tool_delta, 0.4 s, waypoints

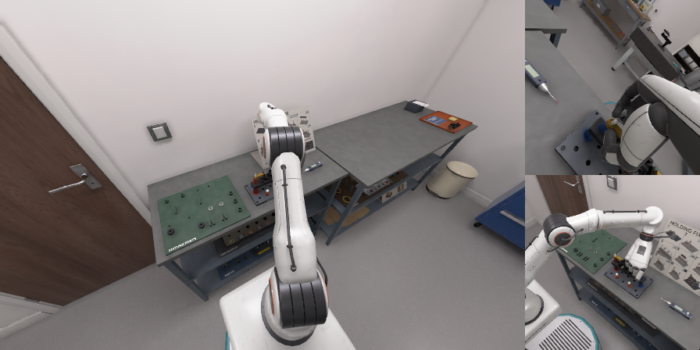R 118 627 689, -4 100 -5, 71 -1 -70, 15, tips 24 41 155, 25 92 156, 9 63 97, -14 58 87, -31 57 78. Base. Head -28 45. Camera 745, 0 70 71, 100 0 0

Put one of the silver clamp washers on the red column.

R487493461500500494501t500500500i500501500m499499508r500500505l501499506 B500500500 E500500
